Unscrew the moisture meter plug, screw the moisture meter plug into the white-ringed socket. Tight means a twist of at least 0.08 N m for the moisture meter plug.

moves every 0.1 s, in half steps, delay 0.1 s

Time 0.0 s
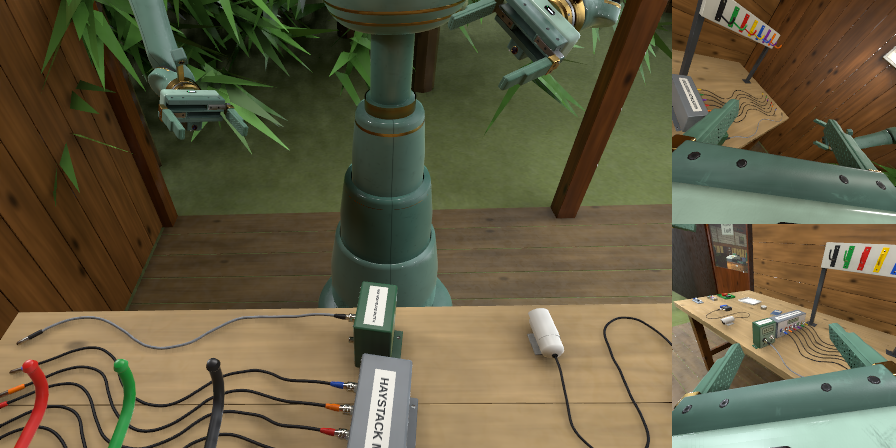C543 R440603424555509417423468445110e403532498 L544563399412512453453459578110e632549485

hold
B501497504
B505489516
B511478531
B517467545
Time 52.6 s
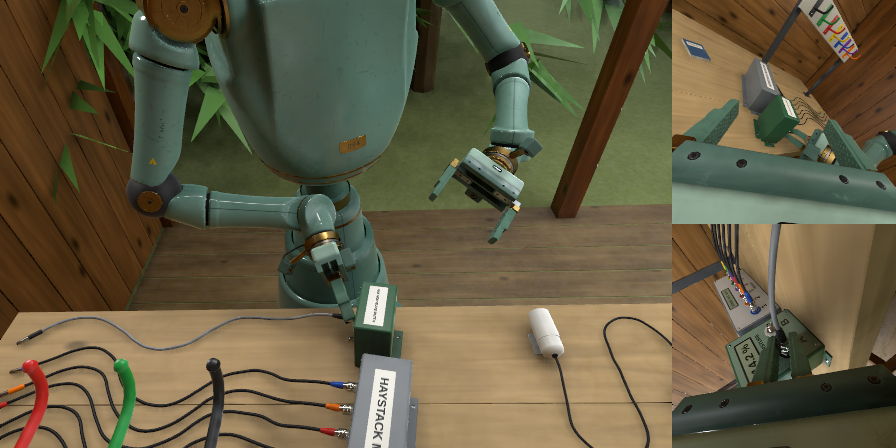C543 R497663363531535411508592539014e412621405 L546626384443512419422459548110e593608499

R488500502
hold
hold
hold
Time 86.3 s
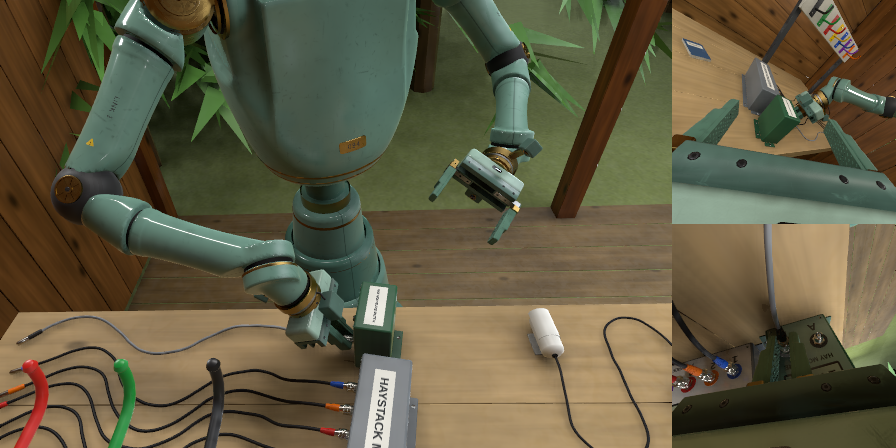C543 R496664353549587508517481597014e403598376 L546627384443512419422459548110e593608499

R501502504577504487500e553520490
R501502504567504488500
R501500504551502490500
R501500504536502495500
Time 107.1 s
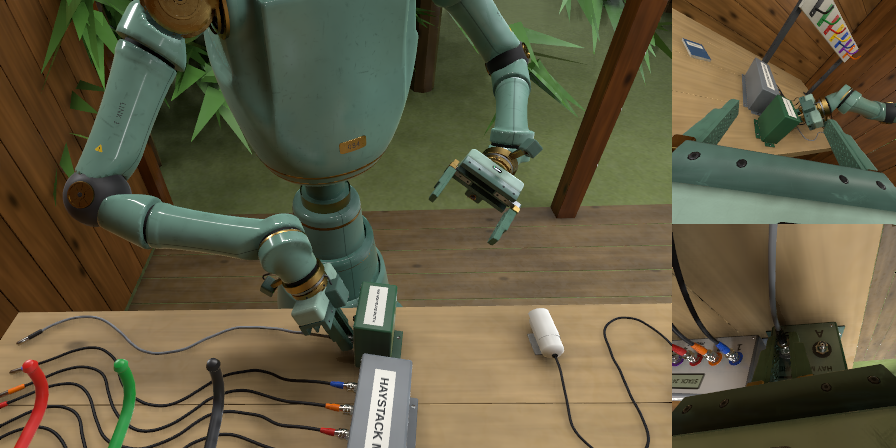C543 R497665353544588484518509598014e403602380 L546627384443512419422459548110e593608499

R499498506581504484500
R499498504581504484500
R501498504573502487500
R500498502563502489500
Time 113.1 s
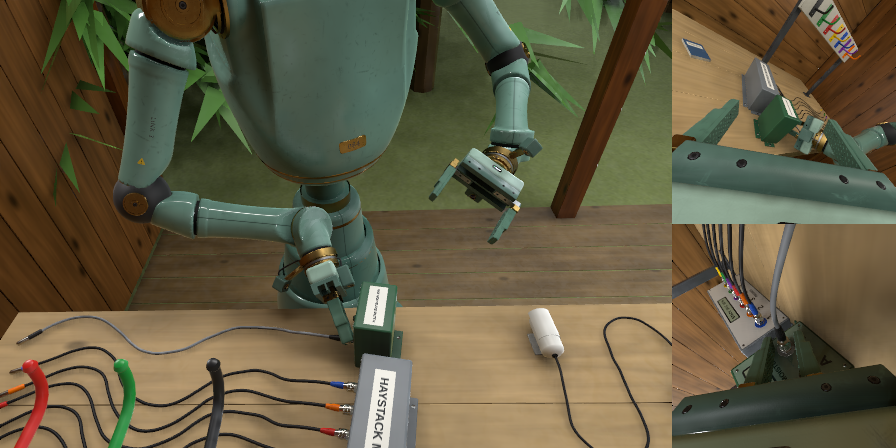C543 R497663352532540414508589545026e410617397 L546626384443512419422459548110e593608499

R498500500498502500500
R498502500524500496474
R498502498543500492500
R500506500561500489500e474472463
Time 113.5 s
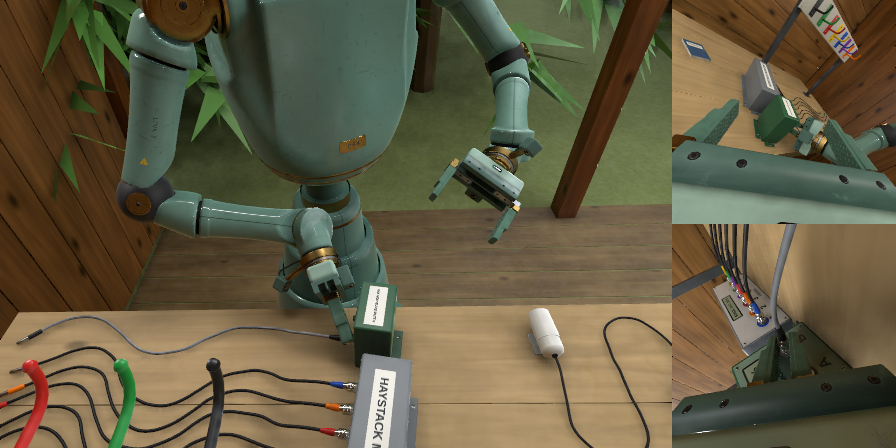C543 R496663352531544416509587548014e411617398 L546626384443512419422459548110e593608499

R500506502573500487500
R501506504583502484500e475452439
R501506506588502483500
R499504508590502481500
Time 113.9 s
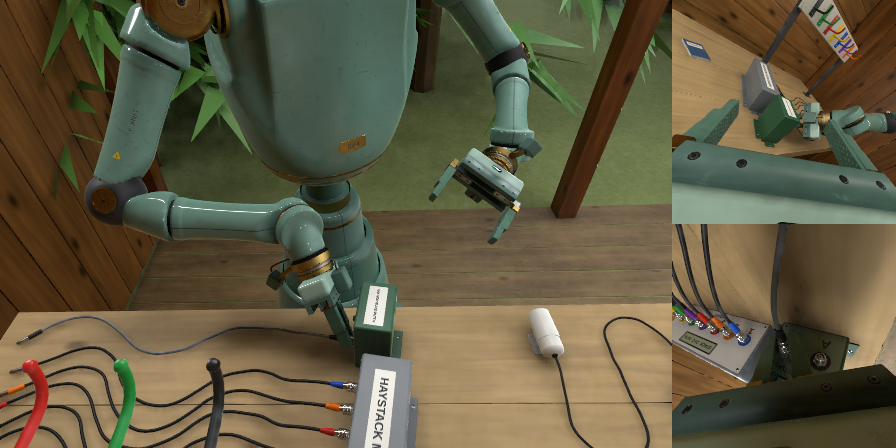C543 R496664352538579452516546588014e405609388 L546626384443512419422459548110e593608499

R499502508588502481500
R499498508583502484500
R499496506579504486500
R499498504579504486500
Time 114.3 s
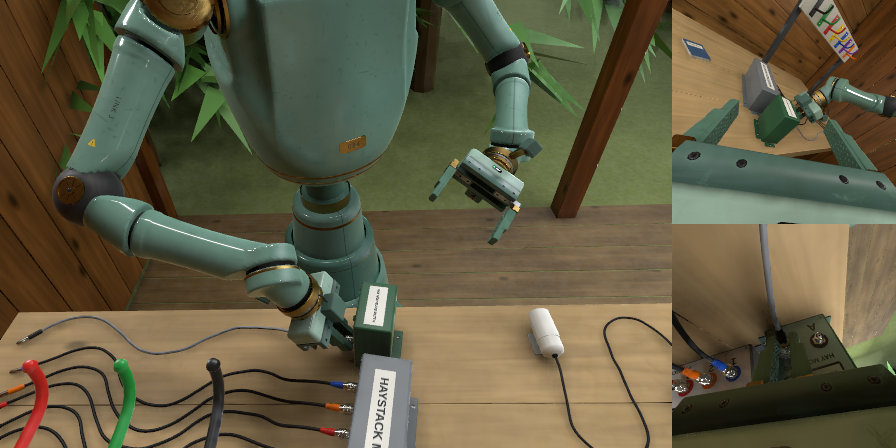C543 R497665353549587509518480596014e404598375 L546626384443512419422459548110e593608499

R499498504575502485500
R501498504567502486500
R501500504553502490500
R501500504535502493500
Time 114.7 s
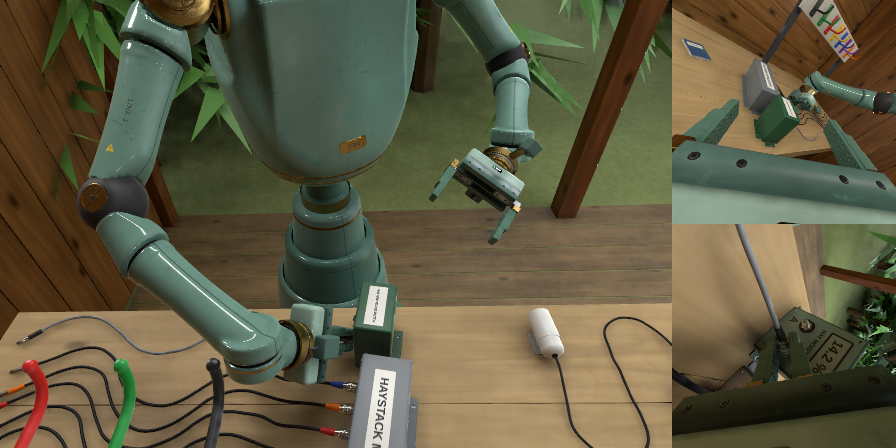C543 R497664354558564551513431572014e414599371 L546626384443512419422459548110e593608499

R501500504520502497500
R500500502508500499500
hold
hold
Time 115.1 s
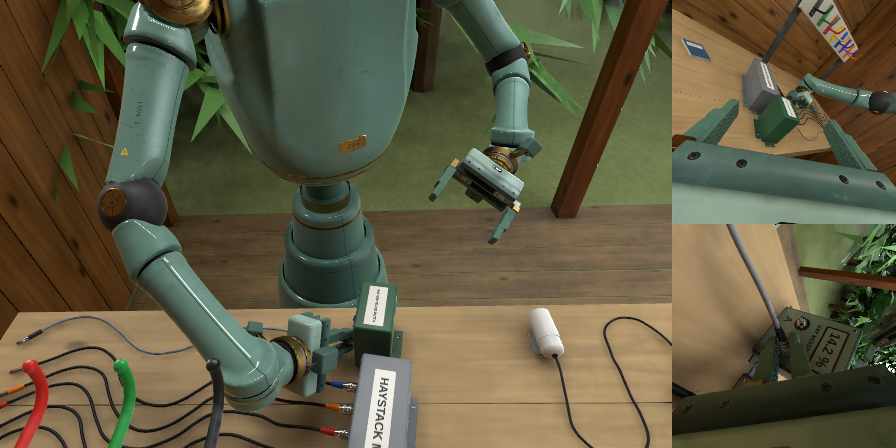C543 R497664354560555558512423562014e420601371 L546626384443512419422459548110e593608499

R500500502502500500518
hold
hold
hold
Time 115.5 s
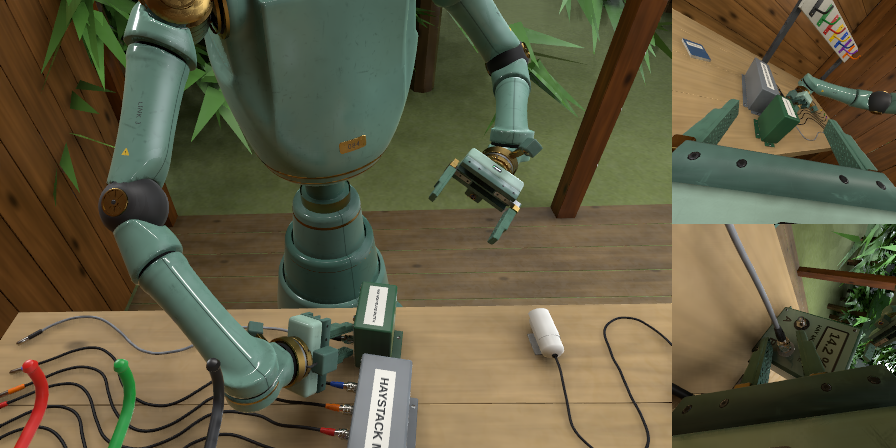C543 R497664354560555558511422562032e421601371 L546626384443512419422459548110e593608499

R498500500498500500500
R492496497492500503500
R485490494486500504500
R476480491477500505503
R470468488467500507512
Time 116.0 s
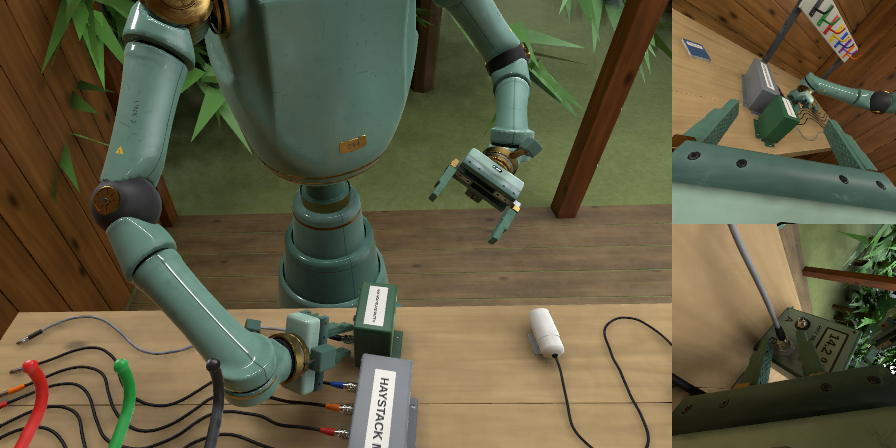C543 R495663354559559555513426566032e417600371 L546626384443512419422459548110e593608499

R464456489459500508500
R462446489457498508516
R461436494455498509500
R464430501455500509516
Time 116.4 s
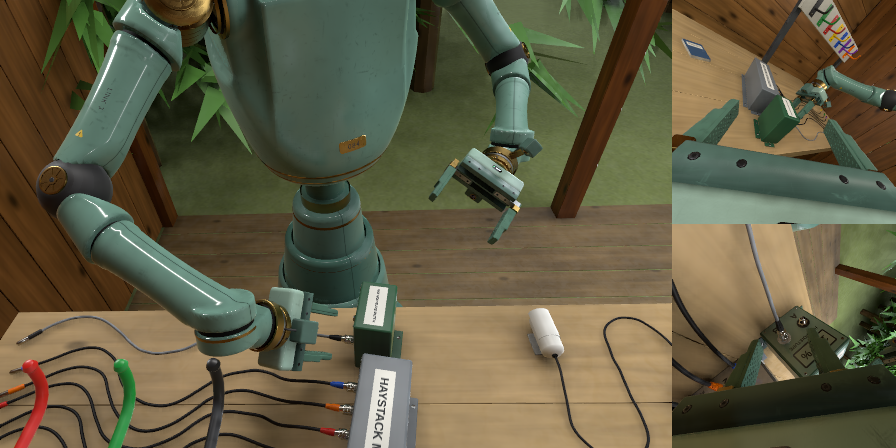C543 R488654351555576535517449584060e401591371 L546626384443512419423459548110e593608499

R469432511457500508500
R476436518461498508508
R483446523465498507500
R487458524468498505500
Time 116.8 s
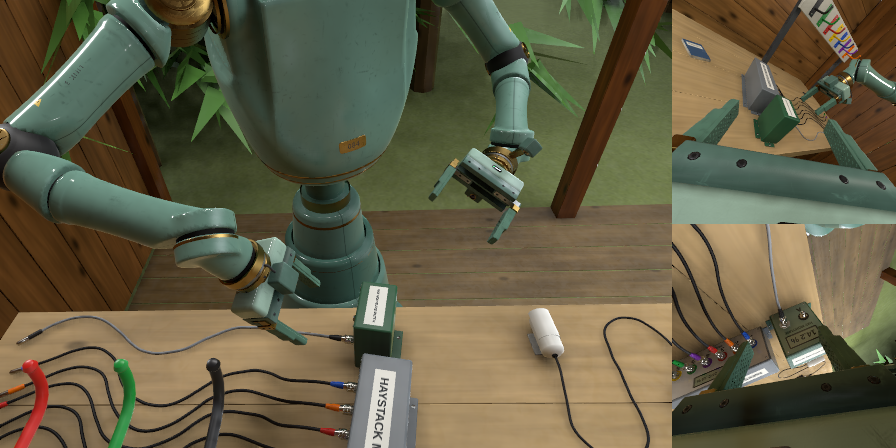C543 R481640352549587508519480596084e387578374 L546626384443512419423459548110e593608499

R491472520476498504500
R494482513484500502500
R497492507
hold
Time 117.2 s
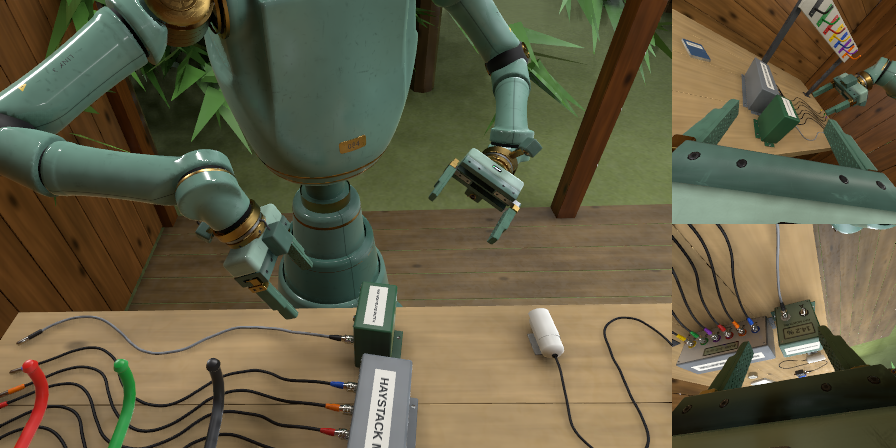C543 R479633356547588491519500598084e383574376 L546626384443512419423459548110e593608499

hold
hold
hold
hold
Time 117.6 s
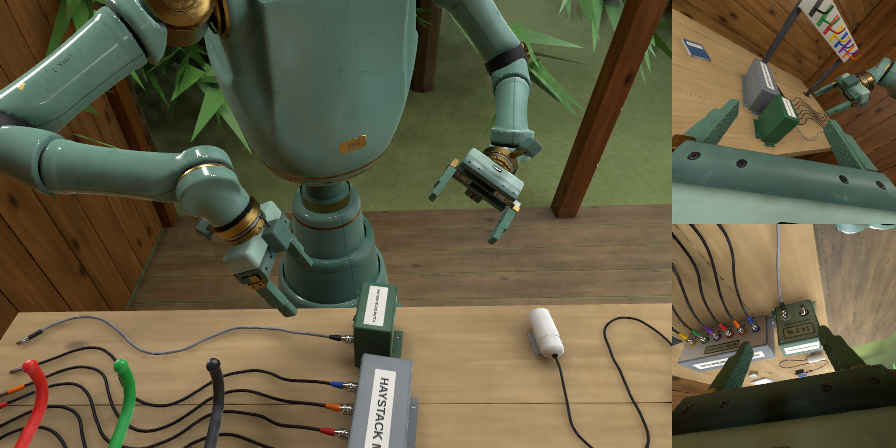C543 R479633357546588491519500598084e383574376 L546626384443512419422459548110e593608499

hold
hold
hold
hold
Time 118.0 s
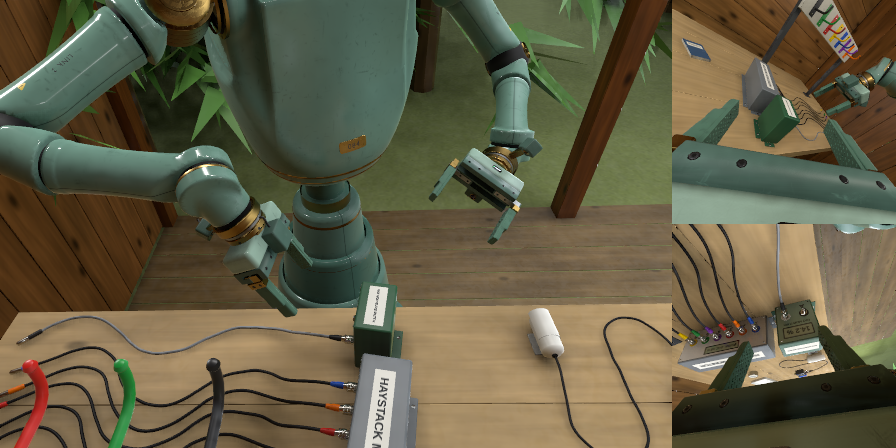C543 R479633357546588491519500598084e383574376 L546626384443512419422459548110e593608499

done
